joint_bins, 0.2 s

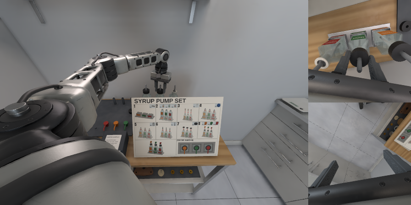R joints -18 131 40 103 -48 94 -145, 370 -284 432, 0 0 -100, 0 100 0, 110. L joints 84 55 -83 66 86 -90 30, 523 419 187, 0 0 -100, -33 94 0, 42. Torso joints 480. Base. Head 44 40. Camera 100 59 543, 55 54 -64, 70 -71 0

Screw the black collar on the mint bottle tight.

128 128 128 128 128 128 128 255 130 128 124 128 130 130 48 75 128 128 128 128 128 128
